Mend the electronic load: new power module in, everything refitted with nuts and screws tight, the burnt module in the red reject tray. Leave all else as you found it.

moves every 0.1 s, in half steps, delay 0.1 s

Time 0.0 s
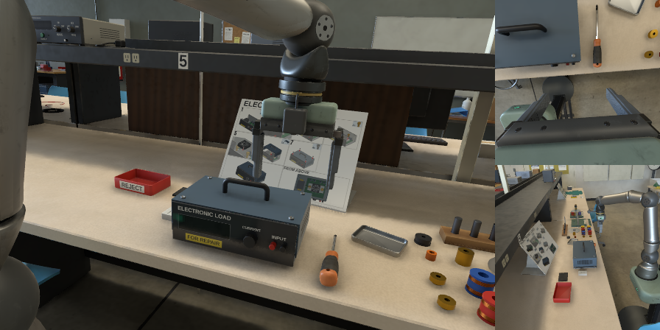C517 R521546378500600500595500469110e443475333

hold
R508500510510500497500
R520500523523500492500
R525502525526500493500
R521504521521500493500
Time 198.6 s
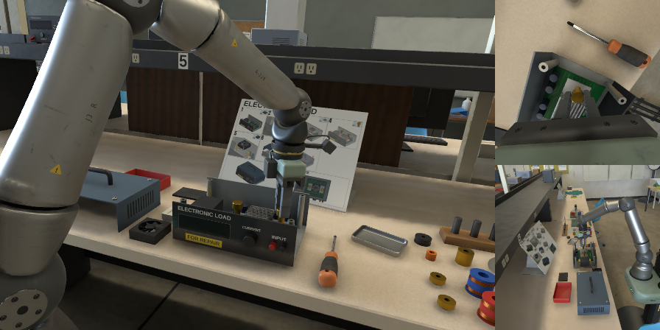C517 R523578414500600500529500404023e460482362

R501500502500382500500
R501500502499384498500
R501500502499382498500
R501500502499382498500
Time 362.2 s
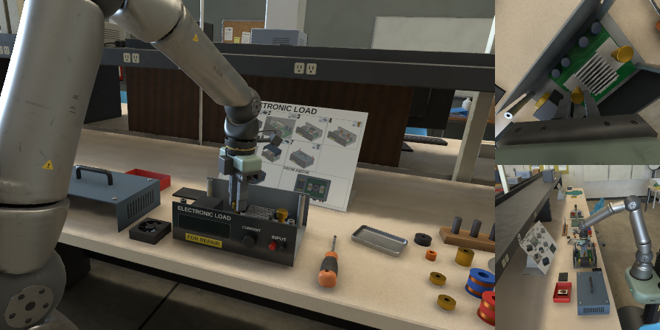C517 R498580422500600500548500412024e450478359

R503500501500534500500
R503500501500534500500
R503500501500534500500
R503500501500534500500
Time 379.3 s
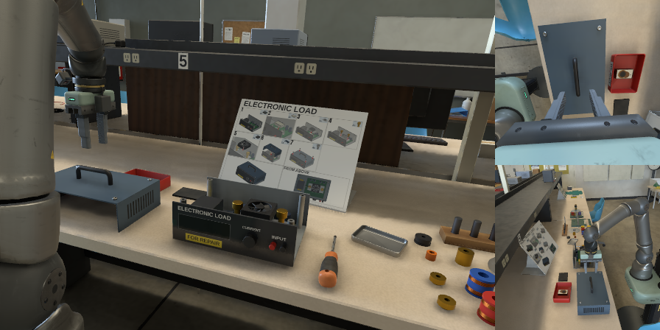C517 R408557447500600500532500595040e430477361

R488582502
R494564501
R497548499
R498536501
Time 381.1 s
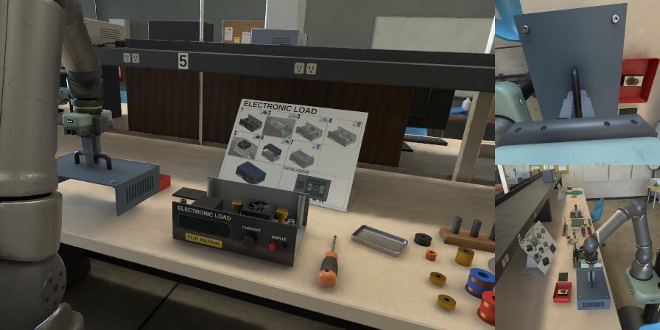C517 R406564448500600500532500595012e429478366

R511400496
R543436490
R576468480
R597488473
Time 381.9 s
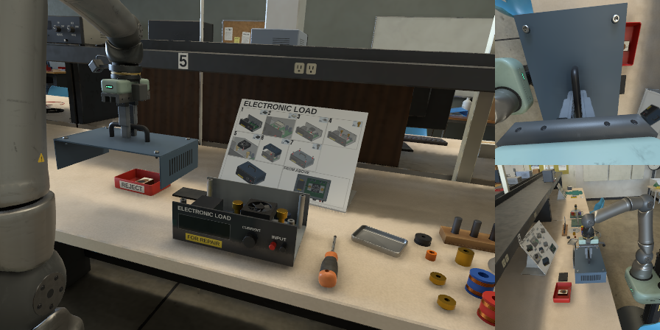C517 R435546440500600500531500595012e433475351

R603496470
R604496469
R604496469
R603496470
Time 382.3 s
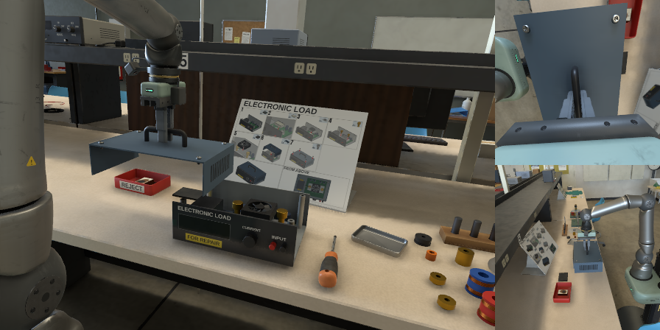C517 R458546433499600500531500595012e434474347

R604496472
R605498471
R605498471
R603496470
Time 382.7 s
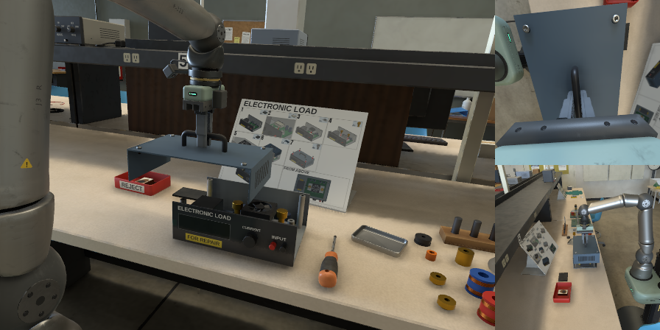C517 R481546427499600500531500595012e438474348

R596496472
R579498477
R556502485
R528506493
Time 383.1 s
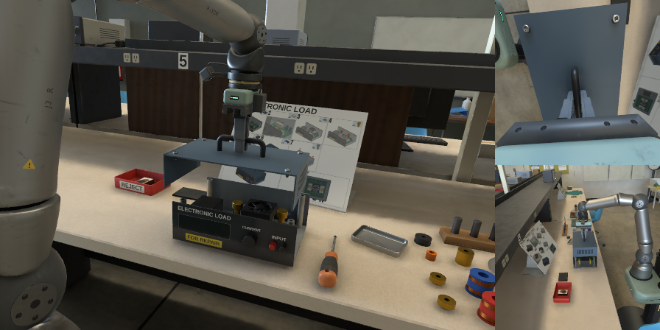C517 R500546421499600500532500595012e443475351

R511510499
R502514499
R501516497
R499508498
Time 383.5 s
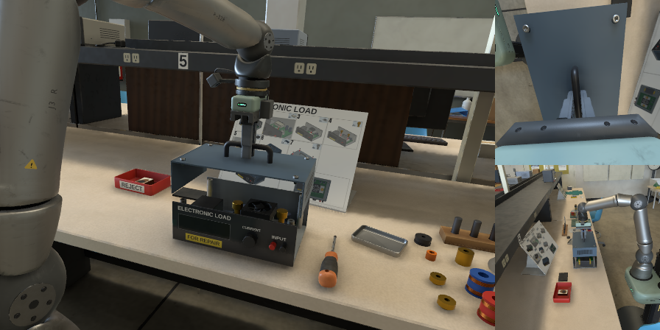C517 R503549421500600500532500595012e445476353

hold
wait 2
R500498500
R501502502
R499506503
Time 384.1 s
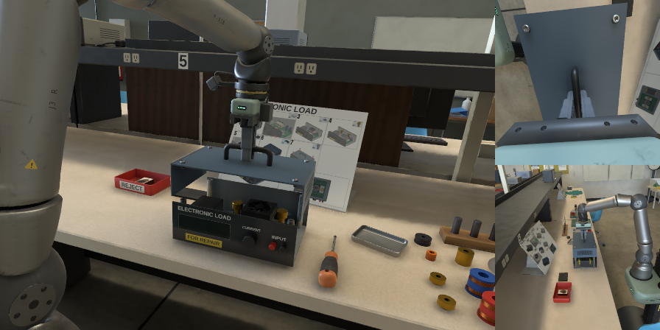C517 R503550421500600500532500595012e445476353

R499508503
R500508500499500498500
R500508500
R500506500
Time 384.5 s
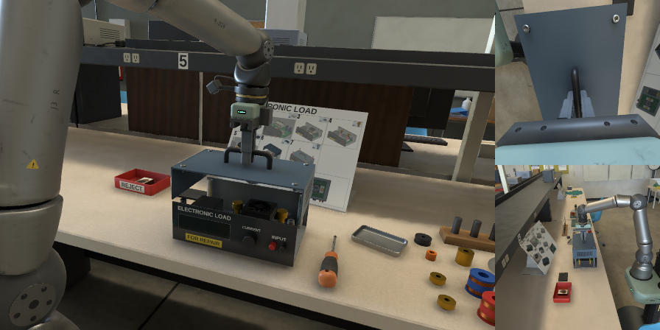C517 R503553421500600500532500595012e445476354

R499502498
R499498498
hold
hold
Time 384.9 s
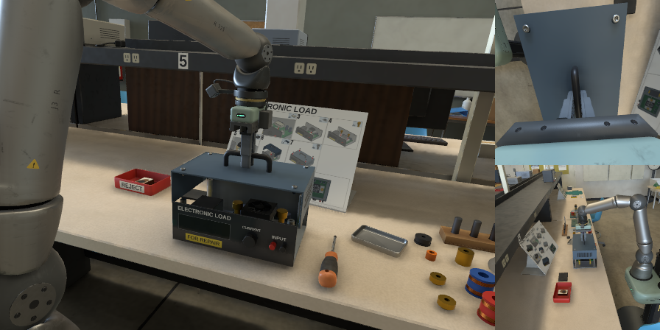C517 R503554421501600500532500595012e445476354

R500514500
R500530500
R500540500
R499542498499500503500
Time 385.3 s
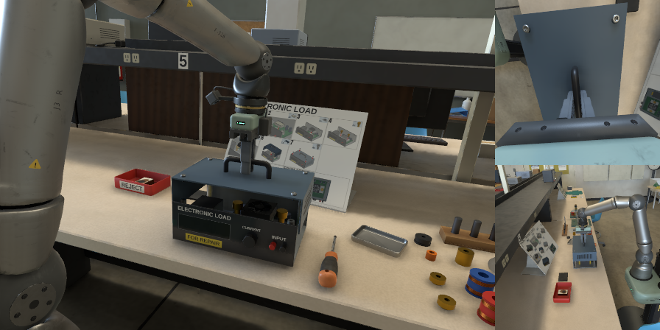C517 R503559421501600500532500595012e446476354

R500538500
R500530500
R498516501
R497506502
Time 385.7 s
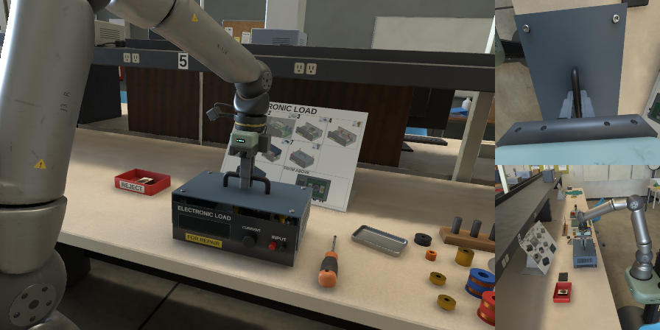C517 R503567421499600499532501595012e447477357

R496498500
R497496495
R502496495
R504496495
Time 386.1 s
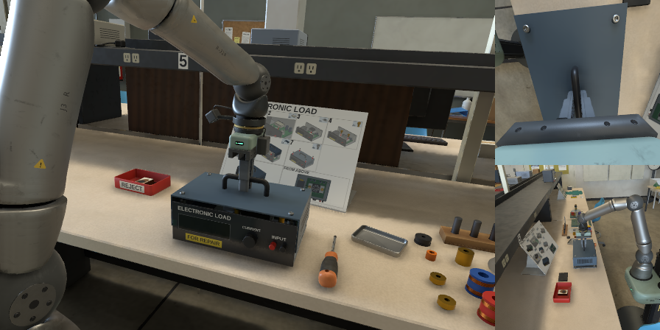C517 R502568421500600500531501595012e447477357

R506498499
R503498505
R499498507
R496496505
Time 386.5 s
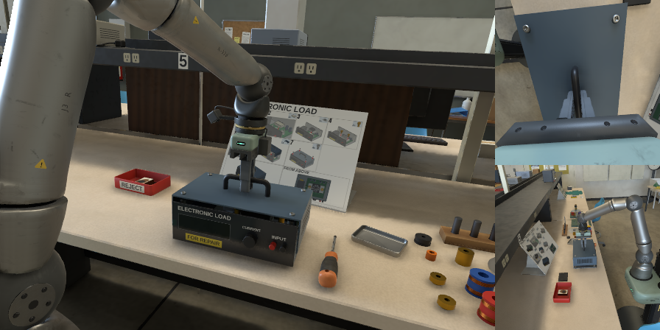C517 R503568421499600499532501595012e448477358

R495496498
R496498493
R501498493
R504496495
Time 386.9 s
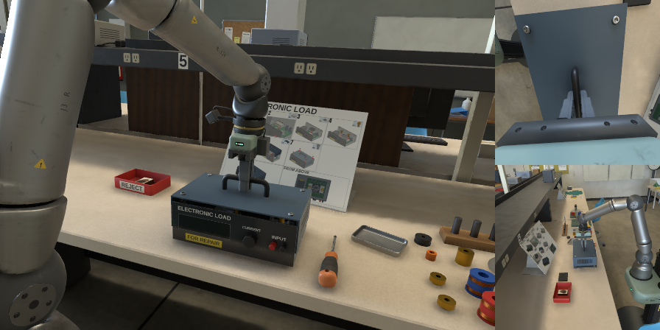C517 R502568421500600499532501595012e447477357

R505496502
R504498507
R498498505
R495498503
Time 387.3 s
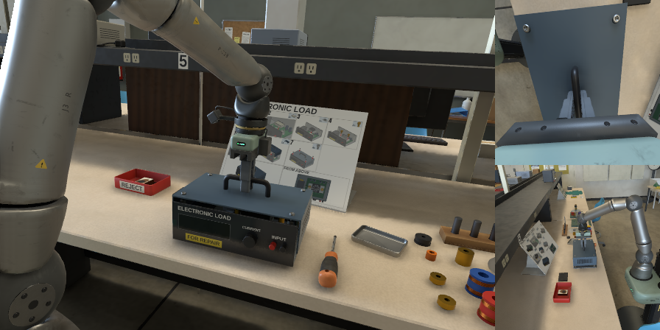C517 R503568421499600499532501595012e448477358

R494496497
R497496495
R502498495
R504498495
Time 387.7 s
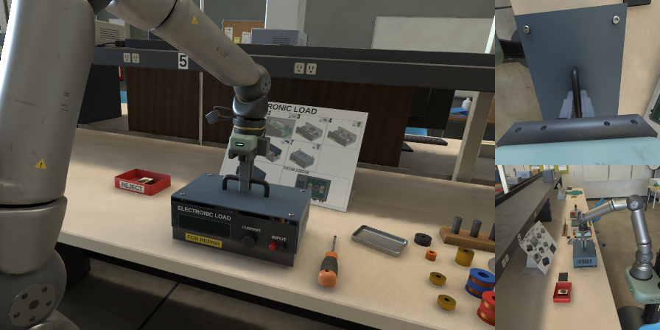C517 R502568421500600499532501595012e447477357

R504498500
R503496505
R500498504
R498500501501500497500
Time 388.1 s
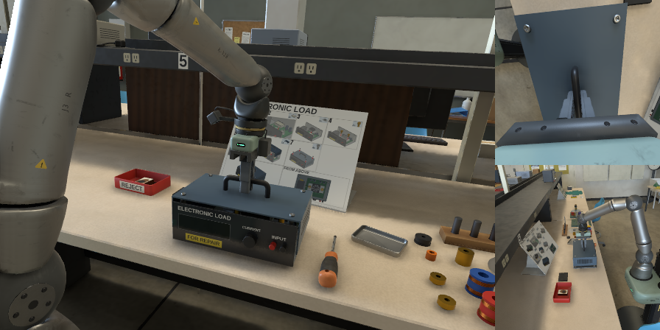C517 R503569421499600499532501595012e448477358

R497504499
R499504498
R500504500
R500502500
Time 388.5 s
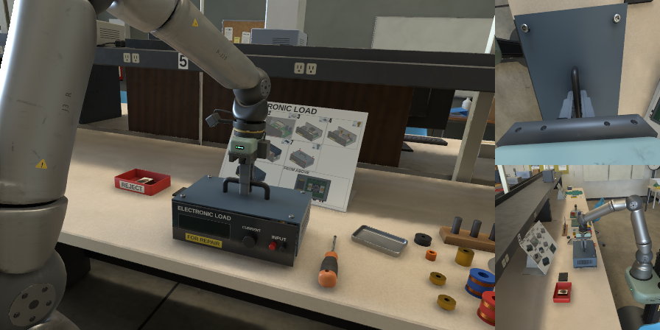C517 R503570421500600500532500595012e448477358

hold
hold
R499502498500500500523
hold
hold
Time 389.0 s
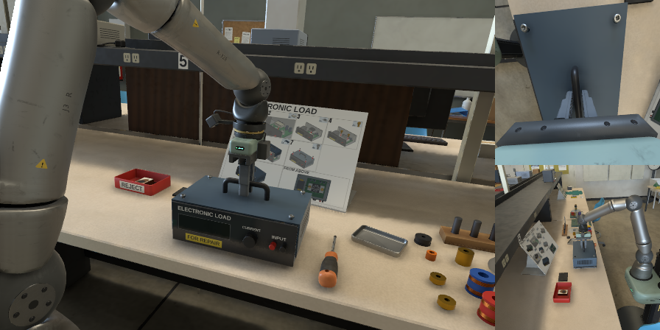C517 R503570421500600500532500595032e448477358

hold
R500488500
R500468500
R503446496500504500517
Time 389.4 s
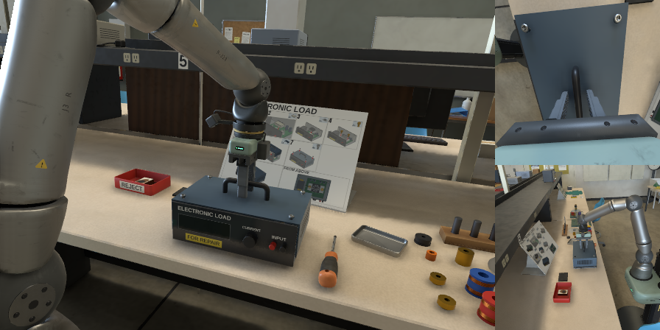C517 R503570421500600500532500595035e448477358

R509432491503510501500
R522442474506524503500
R540468453509544509500
R554488440513558511500
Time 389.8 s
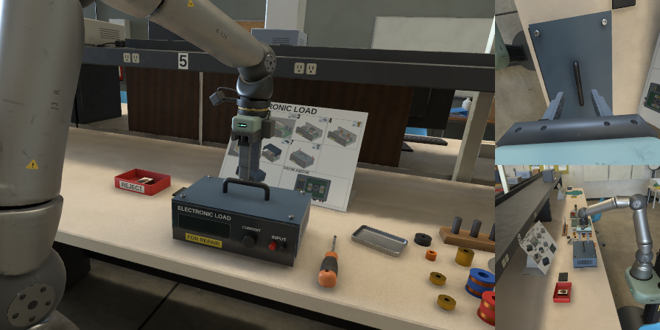C517 R505557418499600502541499591052e446476353

R557498434516566512500
R558502431516568512500
R560502430514566513500
R563504433516566512500
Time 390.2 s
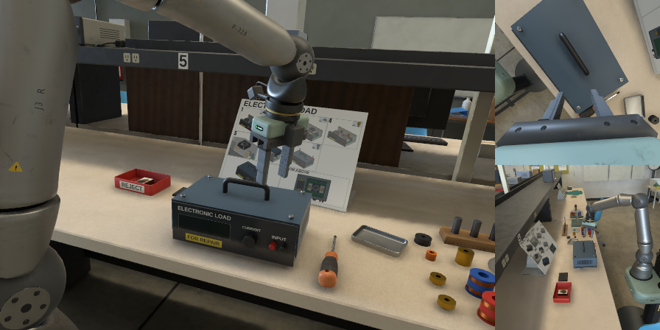C517 R517556404494599515579495562052e447475348

R562510434517566511500
R559520437521566509500
R556536444524564505500
R551548451526560502500
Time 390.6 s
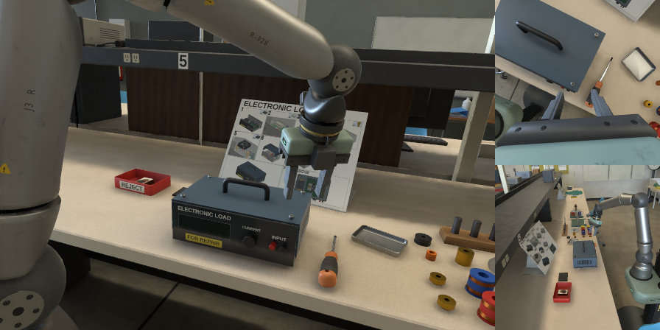C517 R531558390497595531599498515052e450476346

R545554457527554499500
R536548466523544496500
R526534476516530496500
R514518488508516498500
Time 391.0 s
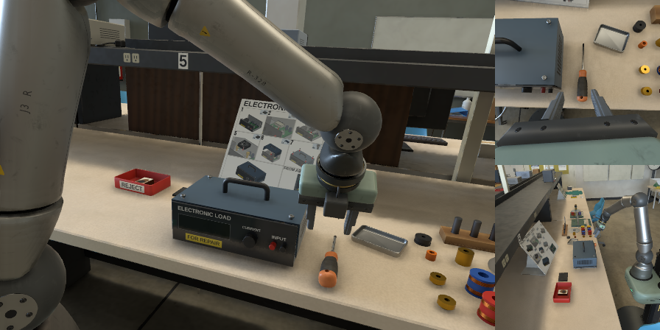C517 R541569380513587547597499474052e453476344

R506508494
hold
R500500500500500500500
hold
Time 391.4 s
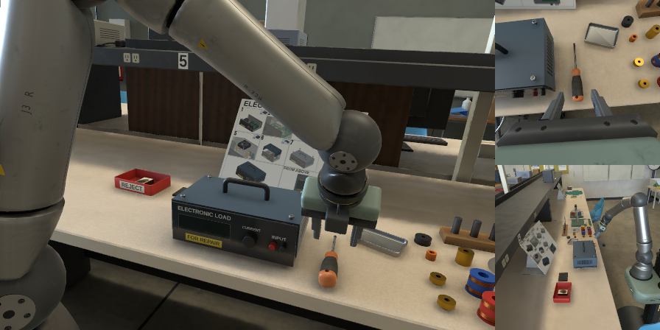C517 R542572378517585549594499467052e454476344

R499510503506500499500
R499528507514500497500
R500548509521500493500
R501562511527500492500
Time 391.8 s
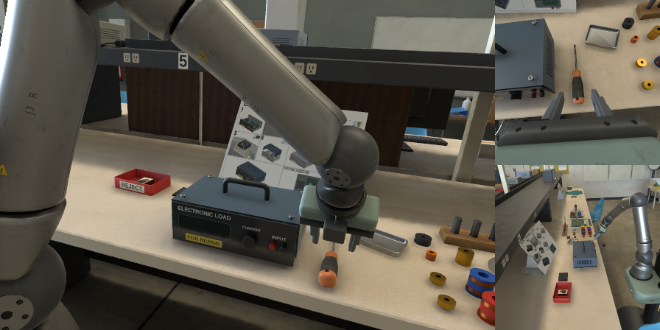C517 R542576379519581555594500467052e456477344

R503562510526502490500
R504550511518502492500
R502536512510500497500
R504530516
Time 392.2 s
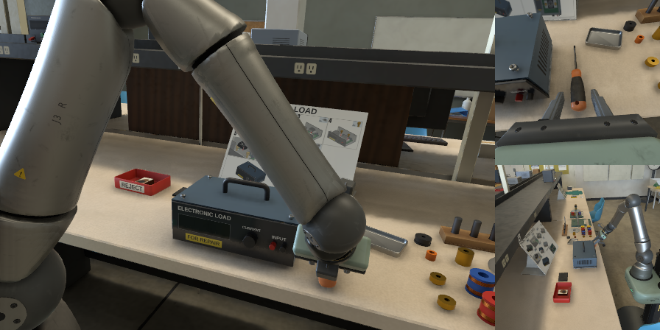C517 R543588382524570567594500466052e466480346

R506528515
R505524513
R503516510
R500508504
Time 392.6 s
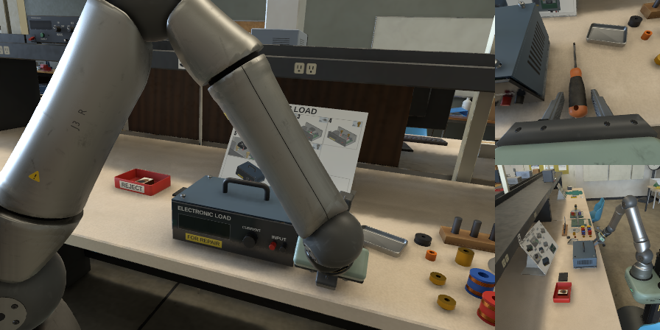C517 R544594385524570568594501467052e472483348

hold
hold
R500500500500500500460
R500500500500500500460
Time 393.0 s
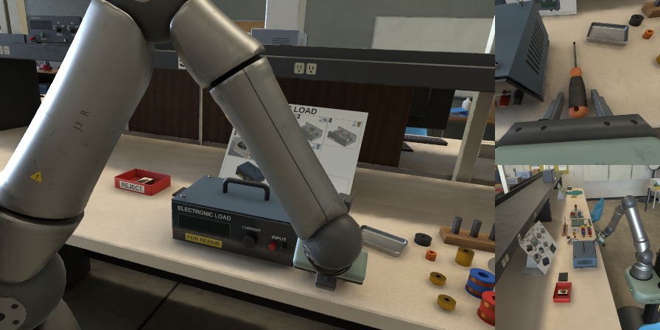C517 R544594385524570568594500467051e473484349

R500500500500500500463
hold
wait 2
R500476500497500499500
R499454498492498502500
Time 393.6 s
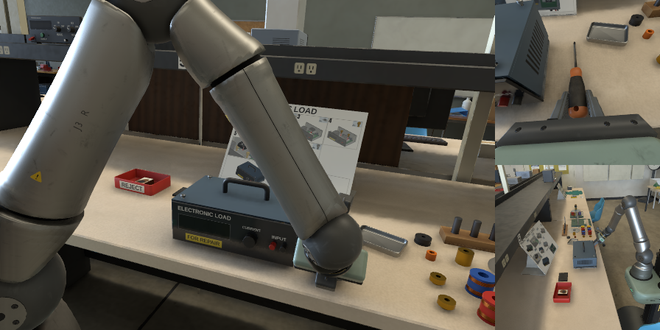C517 R544594385524570568594500467032e473484349

R496442497475498509500
R498436497460500515500
R497432495451500516500
R499432489448500518500
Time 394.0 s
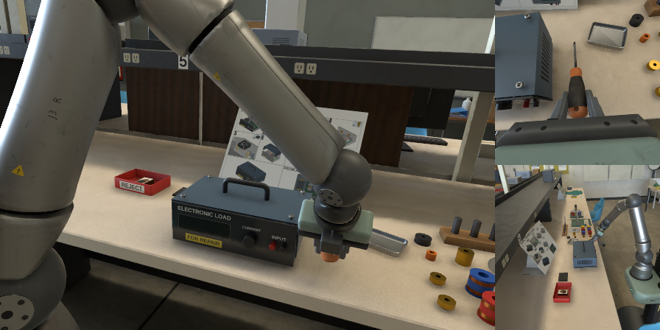C517 R543581385517584551595501467032e462479348

R499436489448500518500
R499438489448500518500
R500442491448500518500e508512548
R498446492448502518500e518518557
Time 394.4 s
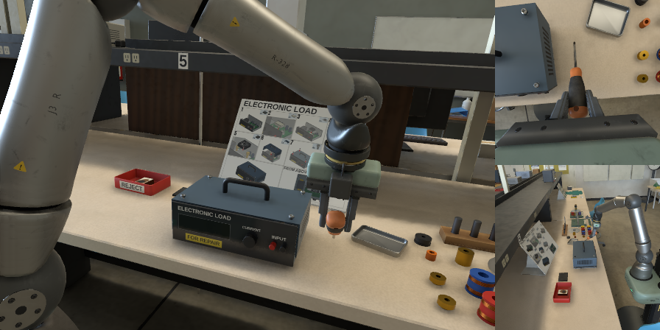C517 R543566382505599514595500468032e457478353

R497452495448502518500e525524562
R499458494448500518500
R498466497447500520500
R498474497449500519500
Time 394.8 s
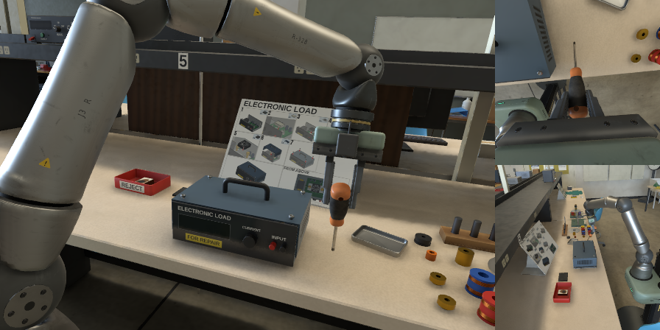C517 R543556381492597476594499467032e461483365

R498486497451500518500
R498494497454500516500
R499502498466500512500
R500506500477500508500
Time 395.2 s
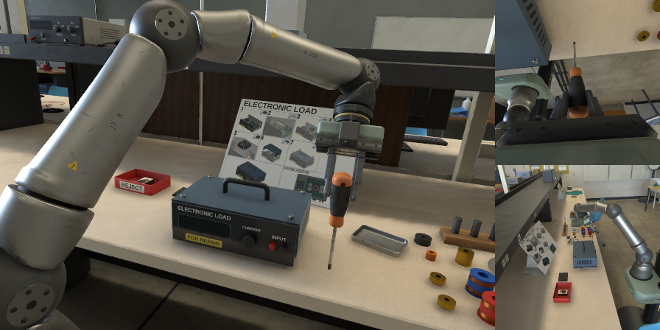C517 R542553380481581444594500467032e469493379

R499510498489500504500
R500516500
hold
hold
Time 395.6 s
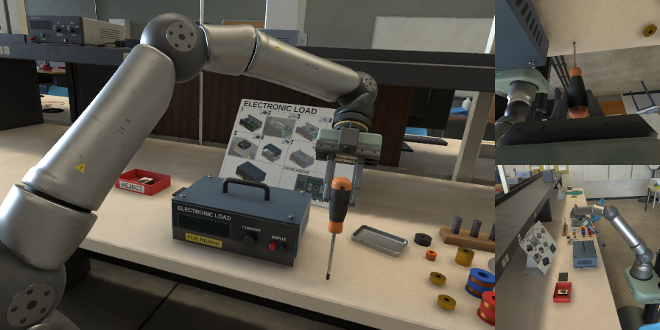C517 R542556380479576438594500467032e472497383

R500500500
hold
R500500500500500500509
R500502500
R500504500
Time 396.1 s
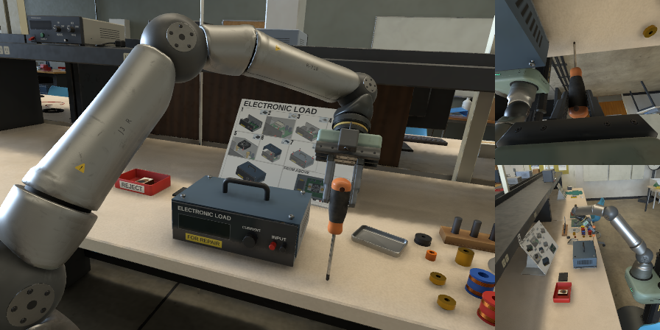C517 R542556380479576438594500467032e472497383

R500504500
R500504500502500499500
R501506502511500496500
R502508503523500492500
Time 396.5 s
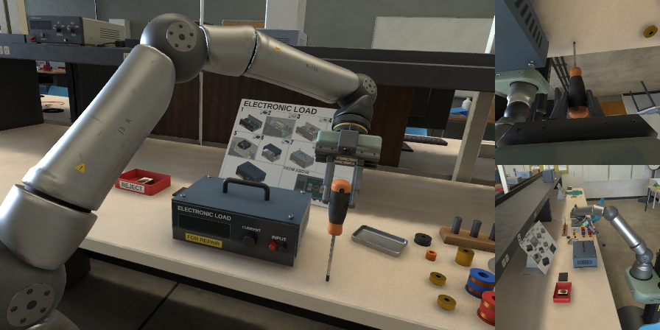C517 R542556380479576439594500467033e472497383

R501508502531500490500
R501508502531500490500
R499506503531500490500
R499506503531500490500
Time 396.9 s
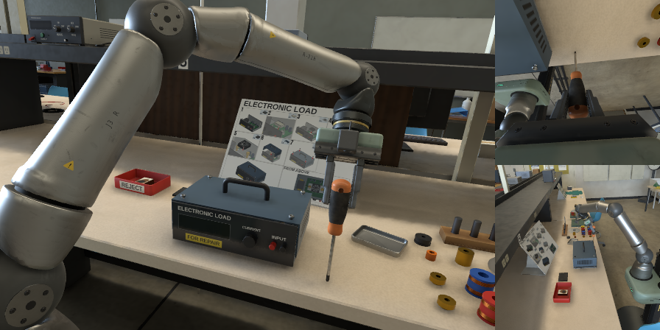C517 R543557380485588455594499467032e468491376

R501504502531500490500
R501504502531500490500
R501504502531500490500
R501504502529500491500
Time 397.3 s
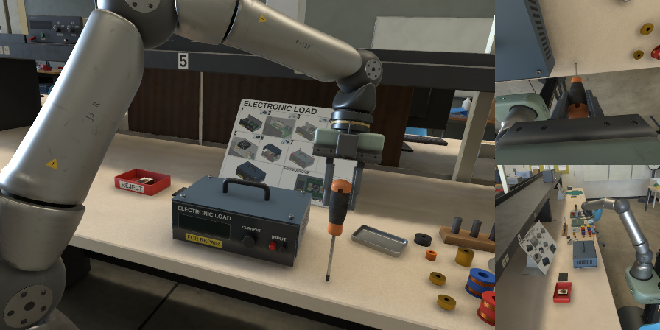C517 R543558381492597476594500467032e463484367

R501502502529500491500
R501502502529500491500
R500502500518500495500
R500502500505500497500
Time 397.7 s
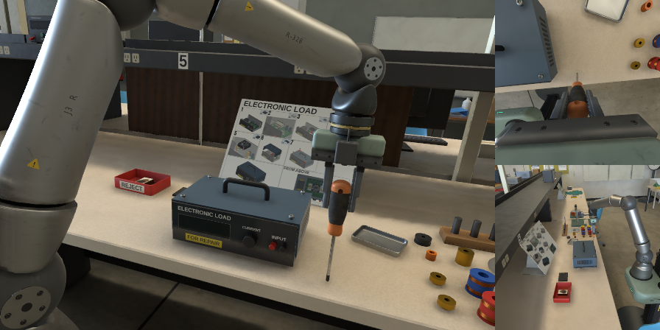C517 R543559381499600498594500467032e458480358

hold
hold
R500478500500500500490
R500452500
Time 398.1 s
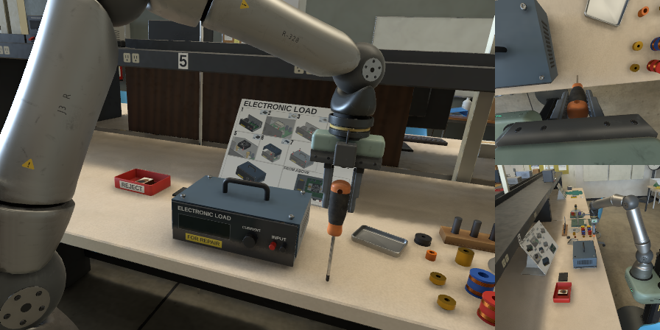C517 R543559381501600500594499467032e458479357

R500426500
R500410500
R498404501500496500500
R497410502500488500500
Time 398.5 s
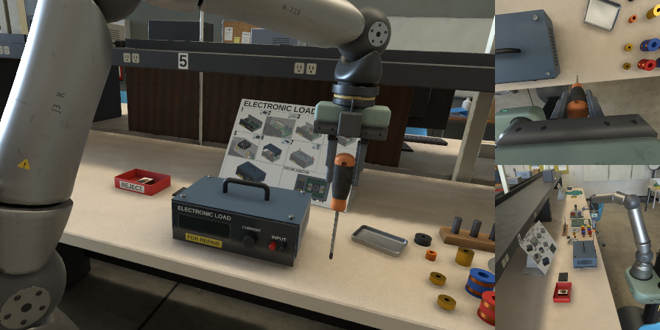C517 R543544381501600500594499467031e456478355

R492430507498468501500
R486450512498446501500
R479470516500424500500
R474484519500410500500
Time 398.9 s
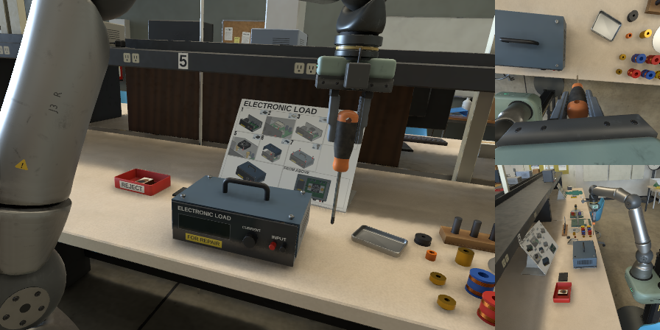C517 R541528383501600500600499491031e455478354

R472492520500404500500
R473492522500402500500
R473494522500400500500
R473496522500400500500
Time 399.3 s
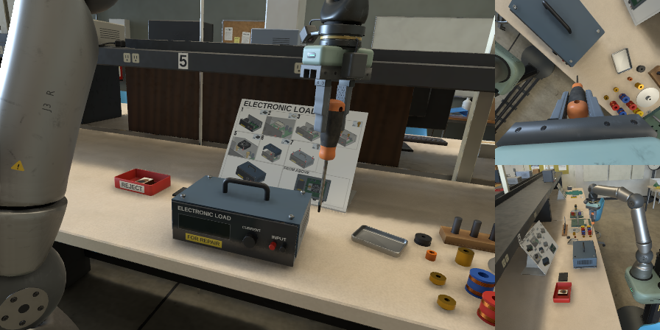C517 R535525387501600500581499558031e452477351

R473498522500402500500
R473500522500402500500
R474500519500408500500
R477498515500418500500
